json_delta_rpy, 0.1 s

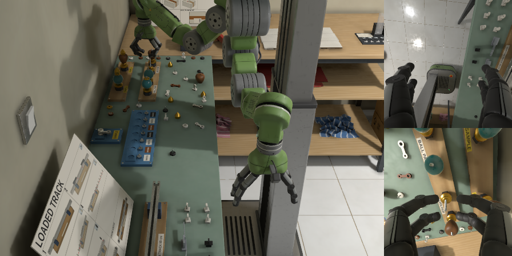R 446 -478 117, 1 -1 -100, 98 -22 1, 29, tips 19 -23 131, 18 23 131, -18 22 131, -18 -22 131. L 54 564 210, 0 0 -100, 100 7 0, 126, tips 18 74 147, 18 -74 147, -18 -74 147, -18 74 147. Base. Camera 230 1458 1016, 1 -83 -56, -100 0 -1

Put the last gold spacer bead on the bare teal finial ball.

{"right": {"position": {"x": 10.5, "y": 20.9, "z": 3.2}, "rotation": {"roll": 0.1, "pitch": 0.0, "yaw": 7.7}}, "left": {"position": {"x": 0.3, "y": 0.3, "z": -0.2}}}
